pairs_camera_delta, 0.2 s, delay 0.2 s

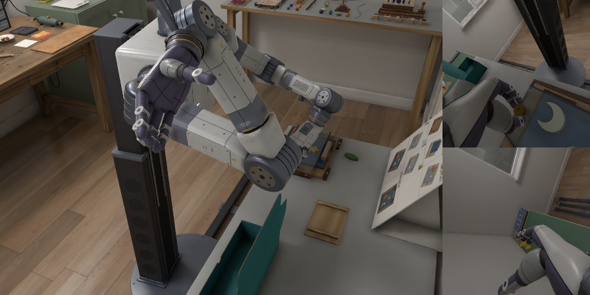R -62 -56 578, 39 50 -78, -76 65 4, 96, tips 15 -12 123, 21 106 124, 4 106 125, -13 107 122, -28 104 102. L 262 35 1440, 3 81 59, 82 -36 45, 22, tips 14 -27 125, 24 -65 125, 6 -64 126, -10 -42 57, -22 -41 52. Base. Camera 940, -3 -81 -59

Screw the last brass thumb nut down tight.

R: position x=+0 y=+0 z=+0 | L: position x=+0 y=+0 z=+1 rotation rx=-1.6 ry=-43.7 rz=-32.0 grip=+14 thumb thumb_x=+1 thumb_y=+6 thumb_z=+0 index index_x=+0 index_y=-7 index_z=+0 middle middle_x=+0 middle_y=-8 middle_z=+0 ring ring_x=+0 ring_y=+2 ring_z=+6 little little_x=+0 little_y=+0 little_z=+3 | base forward=+0 left=+0 turn_left=+0.0
